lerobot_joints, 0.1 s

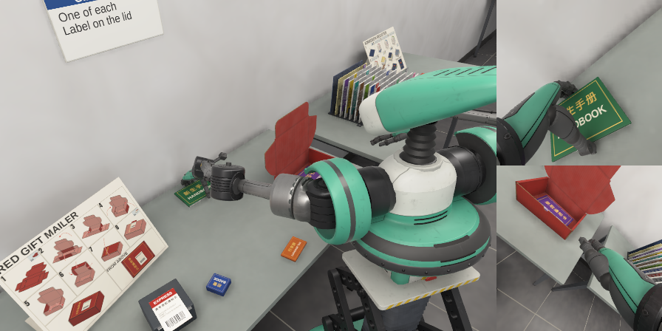R joints 106 87 -106 118 93 -51 -10, 445 -302 149, -5 -3 -100, 79 62 -6, 30, tips 55 104 74, 27 143 97, 5 154 102, -18 145 98, -40 123 85. L joints 86 45 -110 46 79 -32 44, 666 469 8, 2 -3 -100, -90 -44 -1, 96, tips 14 16 120, 21 -110 121, 4 -115 119, -12 -111 120, -28 -108 100. Torso joints 251. Base. Camera -479 521 930, 79 -19 -59, -27 -96 -6
{"right_j1.pos": 105.8, "right_j2.pos": 87.1, "right_j3.pos": -106.1, "right_j4.pos": 117.5, "right_j5.pos": 92.9, "right_j6.pos": -50.6, "right_j7.pos": -9.8, "right_grip.pos": 31, "right_thumb_x.pos": 55.3, "right_thumb_y.pos": 103.8, "right_thumb_z.pos": 74.2, "right_index_x.pos": 26.8, "right_index_y.pos": 143.2, "right_index_z.pos": 96.7, "right_middle_x.pos": 4.5, "right_middle_y.pos": 153.5, "right_middle_z.pos": 102.1, "right_ring_x.pos": -17.8, "right_ring_y.pos": 145.0, "right_ring_z.pos": 97.7, "right_little_x.pos": -40.3, "right_little_y.pos": 122.7, "right_little_z.pos": 85.2, "left_j1.pos": 85.5, "left_j2.pos": 45.2, "left_j3.pos": -110.1, "left_j4.pos": 46.1, "left_j5.pos": 78.6, "left_j6.pos": -31.8, "left_j7.pos": 43.7, "left_grip.pos": 100, "left_thumb_x.pos": 14.1, "left_thumb_y.pos": 16.5, "left_thumb_z.pos": 119.9, "left_index_x.pos": 21.2, "left_index_y.pos": -110.0, "left_index_z.pos": 120.5, "left_middle_x.pos": 4.2, "left_middle_y.pos": -114.9, "left_middle_z.pos": 119.4, "left_ring_x.pos": -12.2, "left_ring_y.pos": -110.8, "left_ring_z.pos": 119.8, "left_little_x.pos": -28.0, "left_little_y.pos": -107.7, "left_little_z.pos": 99.8, "t1.pos": 251.1, "forward.pos": 0.0, "left.pos": 0.0, "turn_left.pos": 0.0}

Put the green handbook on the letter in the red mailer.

{"right_j1.pos": 105.8, "right_j2.pos": 87.2, "right_j3.pos": -106.1, "right_j4.pos": 117.5, "right_j5.pos": 92.9, "right_j6.pos": -50.6, "right_j7.pos": -9.8, "right_grip.pos": 30, "right_thumb_x.pos": 55.4, "right_thumb_y.pos": 103.8, "right_thumb_z.pos": 74.2, "right_index_x.pos": 26.9, "right_index_y.pos": 142.9, "right_index_z.pos": 96.9, "right_middle_x.pos": 4.5, "right_middle_y.pos": 153.0, "right_middle_z.pos": 102.2, "right_ring_x.pos": -17.7, "right_ring_y.pos": 145.1, "right_ring_z.pos": 97.6, "right_little_x.pos": -40.3, "right_little_y.pos": 122.4, "right_little_z.pos": 85.5, "left_j1.pos": 85.9, "left_j2.pos": 45.8, "left_j3.pos": -110.2, "left_j4.pos": 47.1, "left_j5.pos": 77.7, "left_j6.pos": -31.7, "left_j7.pos": 44.6, "left_grip.pos": 100, "left_thumb_x.pos": 14.7, "left_thumb_y.pos": 4.1, "left_thumb_z.pos": 123.1, "left_index_x.pos": 21.2, "left_index_y.pos": -104.0, "left_index_z.pos": 123.5, "left_middle_x.pos": 4.0, "left_middle_y.pos": -110.8, "left_middle_z.pos": 121.1, "left_ring_x.pos": -12.3, "left_ring_y.pos": -110.1, "left_ring_z.pos": 120.1, "left_little_x.pos": -28.1, "left_little_y.pos": -108.4, "left_little_z.pos": 99.0, "t1.pos": 251.2, "forward.pos": 0.0, "left.pos": 0.2, "turn_left.pos": 0.0}
